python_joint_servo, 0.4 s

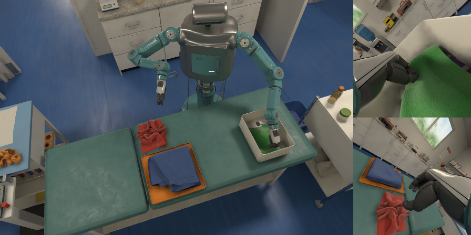R joints 48 59 -47 139 23 -82 64, 480 -233 983, 30 0 -95, 95 0 30, 40, tips 15 20 124, 21 74 125, 4 75 125. L joints 33 52 -36 69 22 -39 54, 561 523 747, 13 7 -99, -87 -47 -14, 0, tips 14 -45 124, 22 -49 125, 4 -44 124. Torso joints 291. Base. Camera 1376 148 2253, -52 -17 -84, -21 98 -7
right.servo_j([0.837, 1.032, -0.813, 2.426, 0.406, -1.438, 1.125])
right.gripper.move(0.040)
right.move_thumb(0.015, 0.020, 0.124)
right.move_index(0.021, 0.074, 0.125)
right.move_middle(0.004, 0.075, 0.125)
left.servo_j([0.569, 0.902, -0.632, 1.207, 0.386, -0.685, 0.942])
left.gripper.move(0.000)
left.move_thumb(0.014, -0.045, 0.124)
left.move_index(0.022, -0.049, 0.125)
left.move_middle(0.004, -0.044, 0.124)
torso.move(0.291)
base.move(0.000, 0.000, 0.000)

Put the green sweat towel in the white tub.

right.servo_j([0.838, 1.031, -0.814, 2.425, 0.407, -1.438, 1.124])
right.move_thumb(0.015, 0.019, 0.124)
right.move_middle(0.004, 0.074, 0.125)
left.servo_j([0.593, 0.888, -0.638, 1.170, 0.397, -0.673, 0.919])
left.move_thumb(0.019, -0.075, 0.108)
left.move_index(0.019, -0.029, 0.115)
left.move_middle(0.005, -0.036, 0.119)
